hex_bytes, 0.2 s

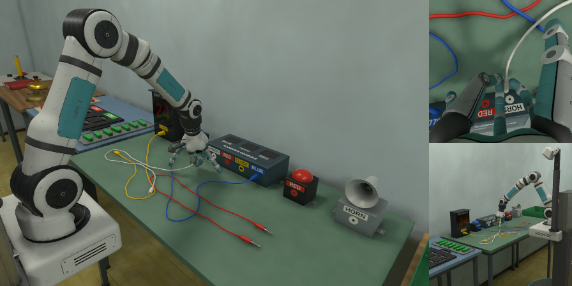R -58 533 996, 9 97 22, 28 -24 93, 10, tips 0 -6 146, 102 -33 138, 15 20 147, -6 6 147, -102 -33 138. Base. Camera 582, 1 41 91, 100 -2 0

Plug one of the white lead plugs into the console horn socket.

7998A38967E97FE79DFFF800800800800800800800800800800800800800800800800800800
